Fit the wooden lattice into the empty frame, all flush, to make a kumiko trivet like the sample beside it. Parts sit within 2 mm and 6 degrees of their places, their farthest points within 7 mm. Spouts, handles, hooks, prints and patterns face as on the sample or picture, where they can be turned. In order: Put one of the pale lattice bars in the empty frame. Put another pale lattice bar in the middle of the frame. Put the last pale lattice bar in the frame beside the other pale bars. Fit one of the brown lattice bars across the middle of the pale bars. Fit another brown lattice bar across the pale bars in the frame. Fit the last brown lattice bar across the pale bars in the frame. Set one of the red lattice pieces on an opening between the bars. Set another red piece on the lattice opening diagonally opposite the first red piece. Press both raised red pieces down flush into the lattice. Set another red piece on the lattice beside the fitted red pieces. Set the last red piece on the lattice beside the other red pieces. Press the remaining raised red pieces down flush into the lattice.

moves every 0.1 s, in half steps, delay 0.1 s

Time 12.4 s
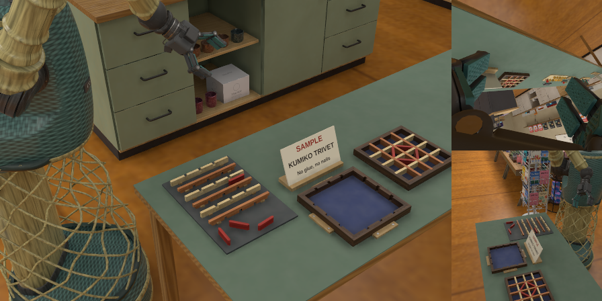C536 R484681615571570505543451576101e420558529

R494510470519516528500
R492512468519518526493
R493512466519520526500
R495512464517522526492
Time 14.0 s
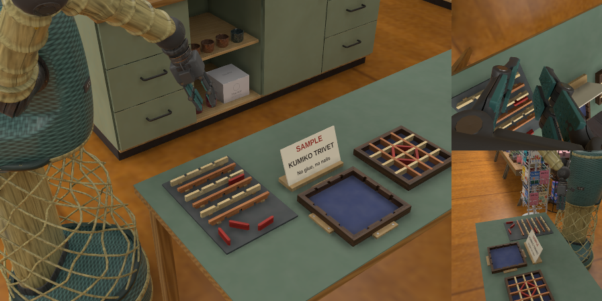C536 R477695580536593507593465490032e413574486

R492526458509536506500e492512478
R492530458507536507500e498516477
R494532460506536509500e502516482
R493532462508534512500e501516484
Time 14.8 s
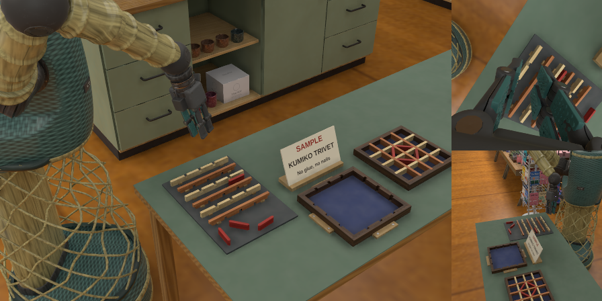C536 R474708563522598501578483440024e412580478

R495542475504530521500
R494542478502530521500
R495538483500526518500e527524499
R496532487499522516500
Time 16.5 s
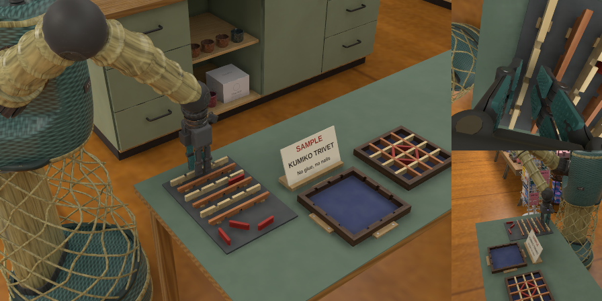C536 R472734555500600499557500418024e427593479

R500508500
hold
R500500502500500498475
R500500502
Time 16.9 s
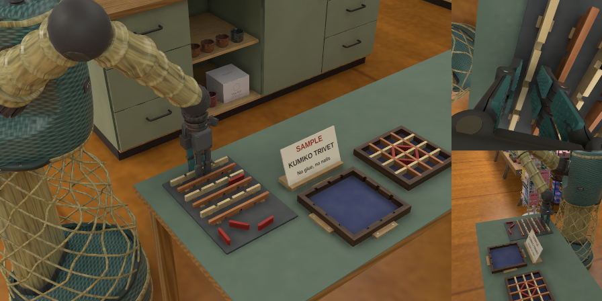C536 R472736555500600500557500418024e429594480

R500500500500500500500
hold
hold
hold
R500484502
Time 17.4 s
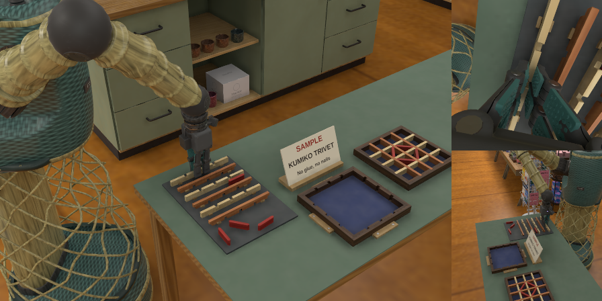C536 R472736555500600500557500418007e429594480

R500464500
R509442498e467484481
R522426494e460484476
R539418489e462484478
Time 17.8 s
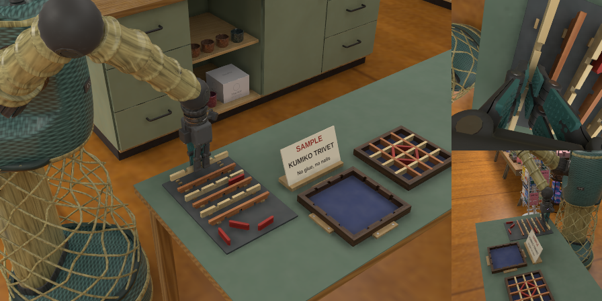C536 R473729554501600500557499418007e424591478

R556418487e467486481
R569424483500500500500e480494490
R580432479e493498496
R589442475500500498500e506504501
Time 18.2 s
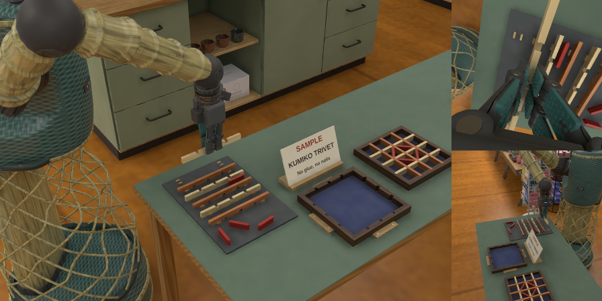C536 R484712551500600500557500418007e417589474

R595454474e517508506
R599464473e528512512
R603472474500500498500e533516517
R606484472e541520520
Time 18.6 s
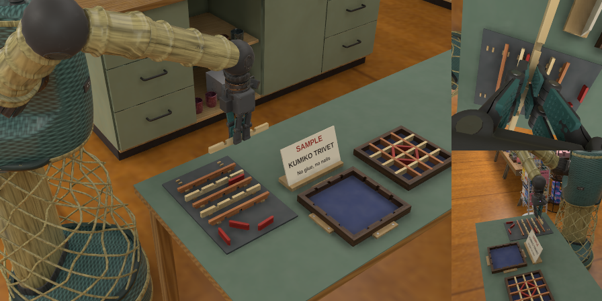C536 R504701545501600501557500418007e421591475

R606492472e545524521
R606500472501500496500e548528524
R606508472e552534527
R604518472e556540527
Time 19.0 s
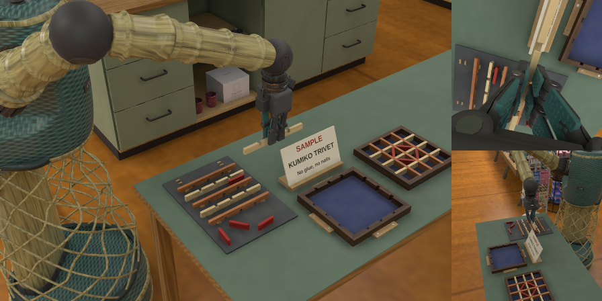C536 R527699539501600502557501418007e431596479

R602528471e559544530
R599540473499500496500e559550532
R595548476e558556534
R586560477e557564532
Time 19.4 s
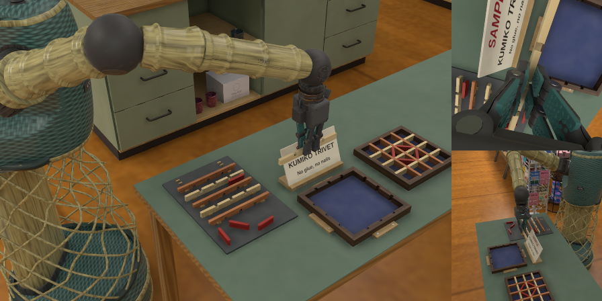C536 R549704533501600502557501418007e444606486

R578572479
R562580484
R549576489
R530558494
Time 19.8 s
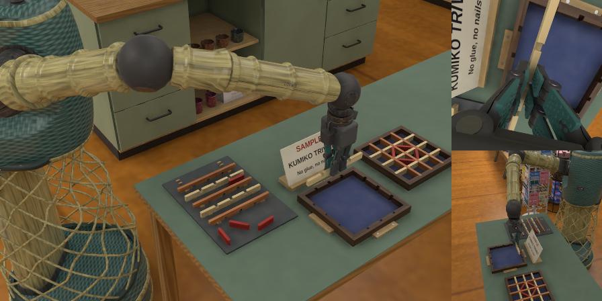C536 R566719528502600502557501418007e456621493

R515536497
R504516499
R500506500500500498500
hold
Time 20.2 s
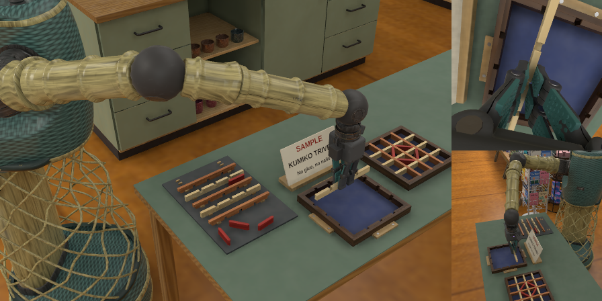C536 R571727527503600502557500418007e460627496

hold
R495512503
R493522503e503514495
R496520501
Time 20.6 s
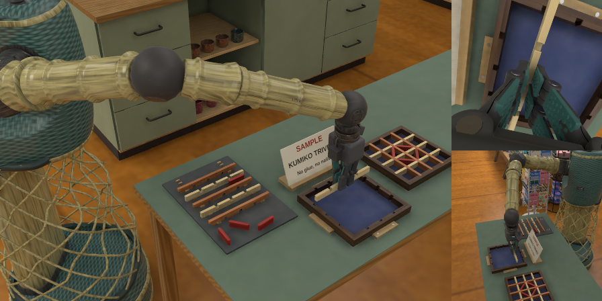C536 R570729527503600502557500418007e460627496

R500510500
R500504502
R500504502
R498504500
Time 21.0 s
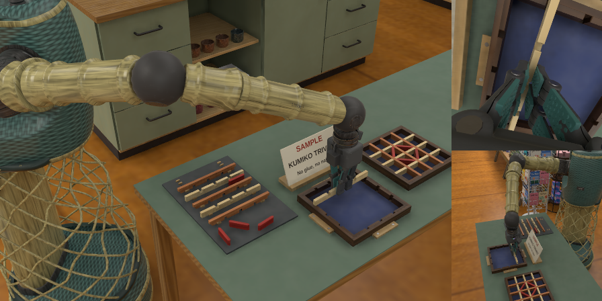C536 R570732527503600502557500418007e460629495

R496504499500500500500
R496506499498500502500
R498508500497500504500
R500508500497500504500
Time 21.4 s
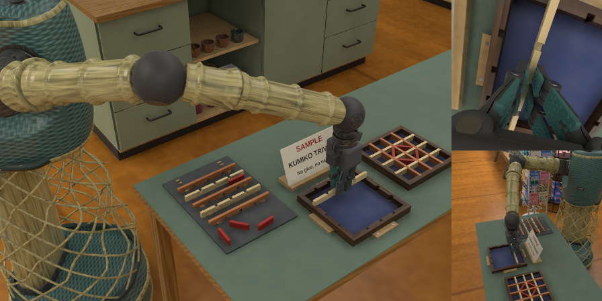C536 R569733527502600501557500418007e460629496

R500508502
R500512502500500502500
R500514500
R500512500
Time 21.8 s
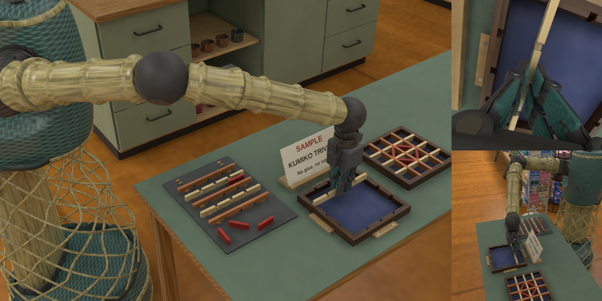C536 R570734527500600500557500418007e461630497

hold
hold
R500520500
R500530502
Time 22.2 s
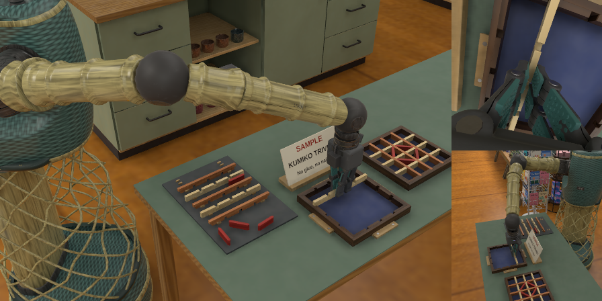C536 R570734527500600500557500418007e462631497

R500534502
R500530500
hold
R500522500
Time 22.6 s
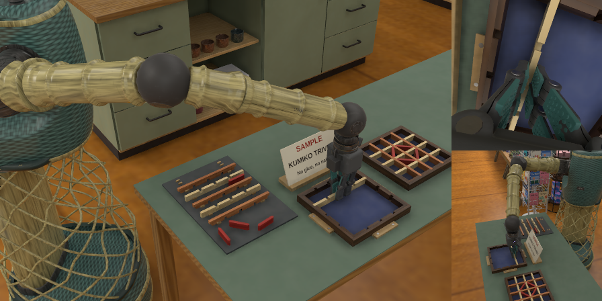C536 R570737527501600500557500418007e462632498

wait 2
R500512502
R500506502
R500502502
R500500502500500500513
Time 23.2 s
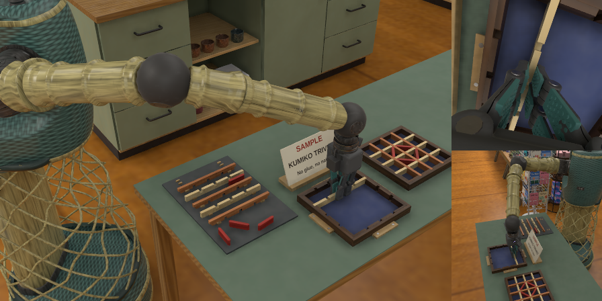C536 R570737527501600500557500418007e462632498

hold
hold
hold
R500494500
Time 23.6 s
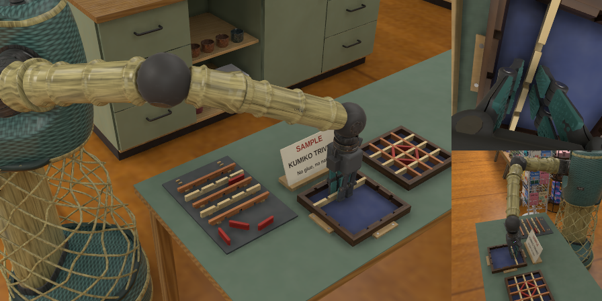C536 R570737527500600500557500418020e462632498

R500470500e493488495
R498446502e485474491
R489436502499500494500e478456485
R481436504498500487500e464442474
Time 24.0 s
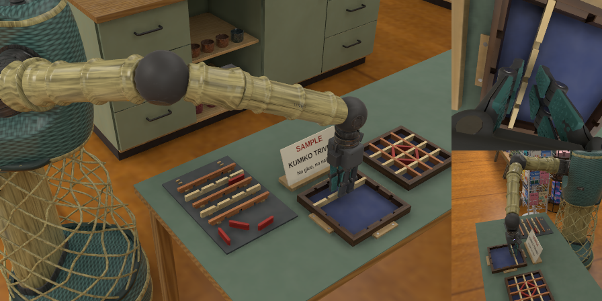C536 R570731527501600500557500418020e461629497

R469426504498500479500e447426461
R458416504497500473500e433412456
R445416507496500471500e418406453
R434424511496500469503e415410458
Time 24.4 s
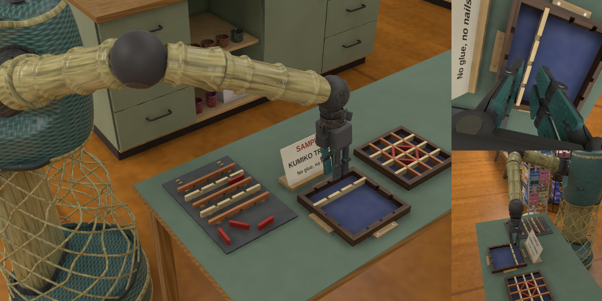C536 R564716528516599498556490418020e450613489

R424436511497500473503e413416464
R416444510496500477500e414424471
R410456512497500483500e421434476
R405468514498500489500e427446479
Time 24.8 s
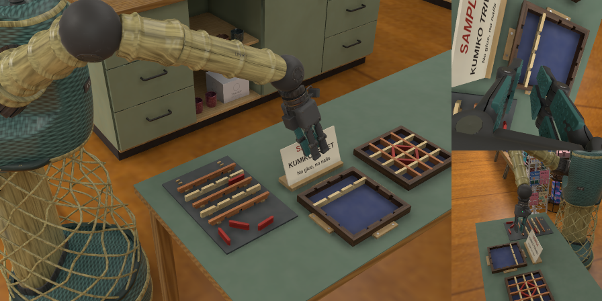C536 R548701530537593495552475419023e431594482

R404482513499500496500e433456480
R402494513e439468480
R402504511501500506500e449478480
R402514513502500511500e457486479
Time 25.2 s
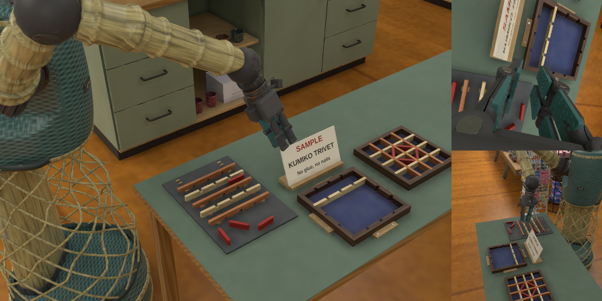C536 R527696533543590495551471419023e415584477

R404530513503500517500e469496480
R406540512502500523500e483506482
R413552509503500527500e499516484
R420562511502500531500e513524486
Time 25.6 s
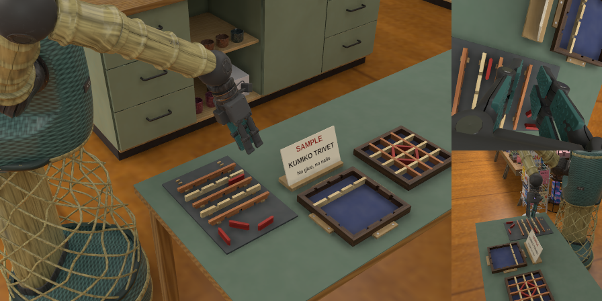C536 R505701535534594496553478418023e407582473

R429574508504500533500e528532491
R439582508504500533500e540538494
R452582507503500527500e547540497
R464576505502500521500e545538501
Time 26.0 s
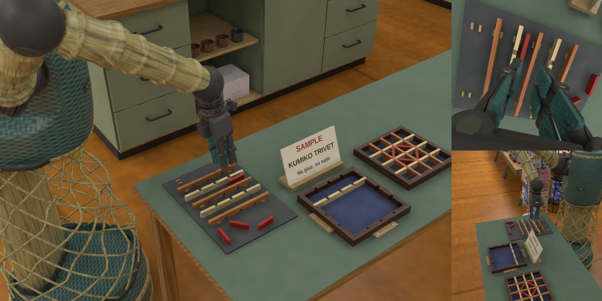C536 R489716537512599499557492418023e412588470

R477556502501500515500e534530503
R487536502500500508500
R496514501501500504500
R500504502
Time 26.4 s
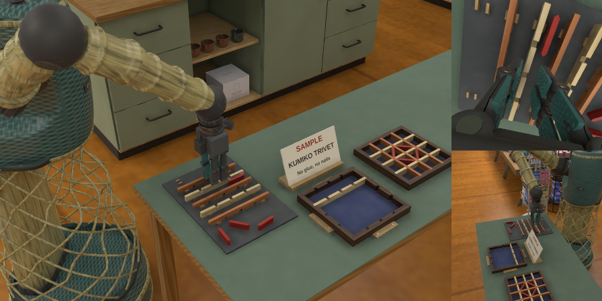C536 R484729538501600500557499418023e419594471

hold
hold
hold
hold
R498508500
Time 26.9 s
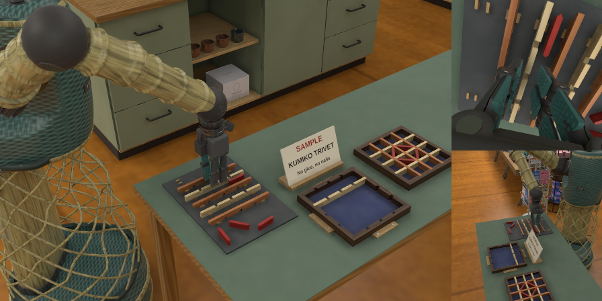C536 R484730538500600500557500418023e420594471

R498518502
R500528502
R500530502
R500520500
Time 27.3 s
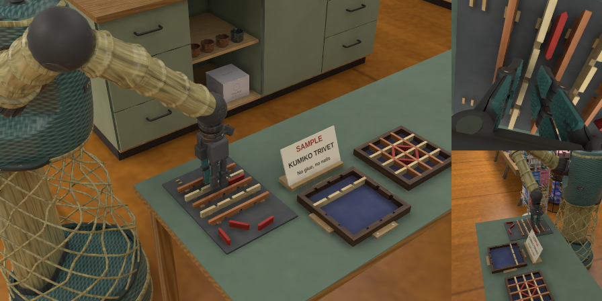C536 R483734538500600500557500418023e422595472

R500508500
hold
hold
R500498502498500500477
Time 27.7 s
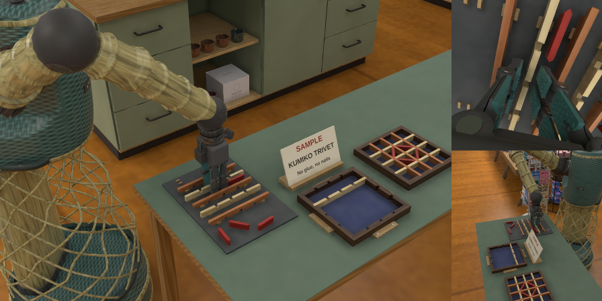C536 R483736538500600500557500418023e424596472

hold
R500500500
hold
hold
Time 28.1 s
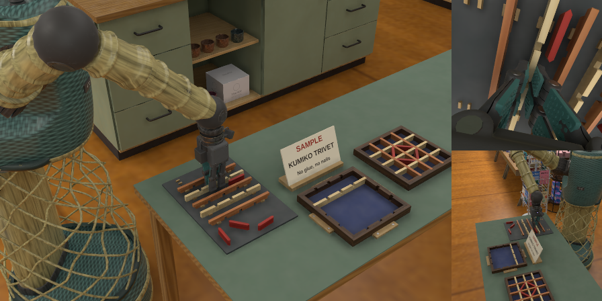C536 R483736538500600499557499418007e424596473

hold
R500484502e488500489
R500464502e478492485
R506440499
R515424499
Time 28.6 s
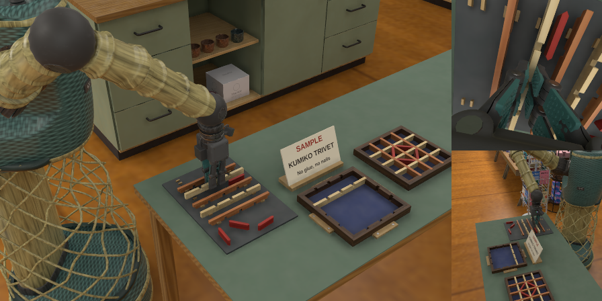C536 R483732538500600499557499418007e421595471

R525412495500500500500e460478488
R536406493e464484489
R549408489e476486495
R560412487
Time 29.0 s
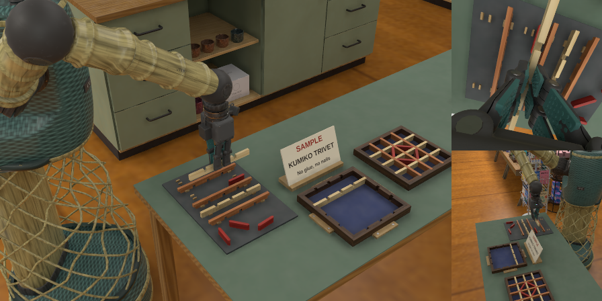C536 R489714537501600500557499418007e413590469

R570422486500500500500
R578430485
R587442481e525504515
R594452480500500498500e535512517
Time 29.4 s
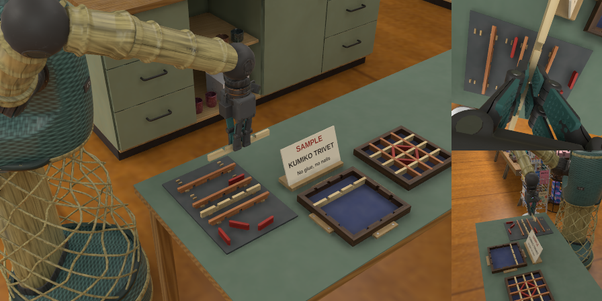C536 R503696534500600500557500418007e413588471

R598466479e544514523
R602476478e551516529
R604492478e559524532
R604504478501500496500e562530535
